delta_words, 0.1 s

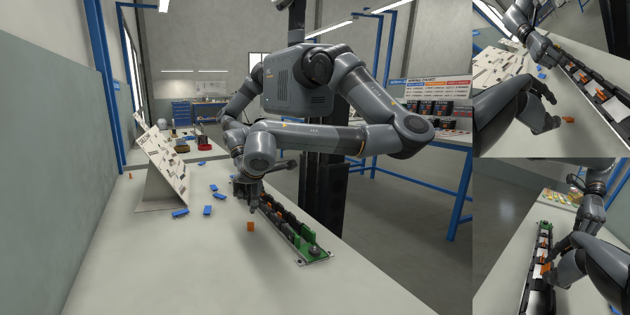R 72 337 783, 36 93 -10, 4 -12 -99, 7, tips 17 30 124, 25 63 125, 6 44 69, -13 41 61. L 30 324 625, -2 100 4, 32 4 -95, 12, tips 17 -26 123, 25 -66 125, 6 -44 75, -13 -40 67. Base. Camera 410, -1 27 96, 100 3 0

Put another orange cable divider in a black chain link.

R right 1 down 18 away 1 tipaway 1 tipright 1 close 7t502505499i499494498m500500499r500500499 L right 1 up 1 away 1 tipaway 0 open 1t500500500i500500500m500500500r500501499
